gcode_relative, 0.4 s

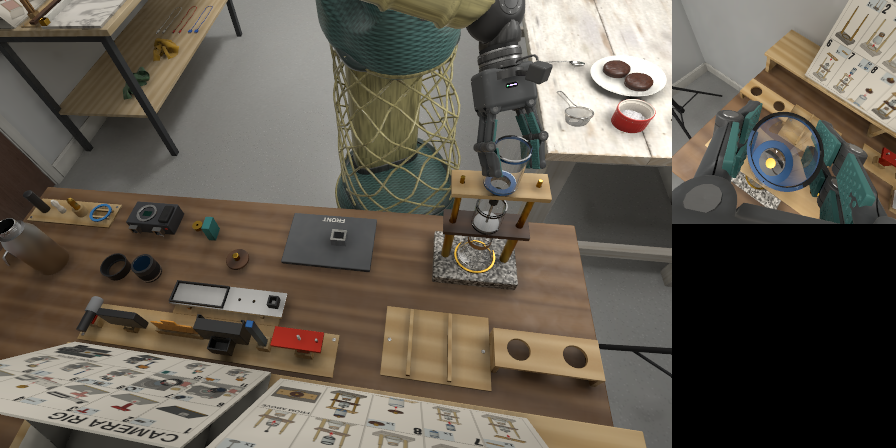R 741 -119 348, 69 -9 -71, -13 -99 0, 57. Camera 1103 -476 846, -57 9 -81, 30 95 -11

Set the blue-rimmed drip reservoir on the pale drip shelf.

G91 G1 X-0.2 Y0.8 Z-5.7 A0.0 B0.0 C0.0 S47.1
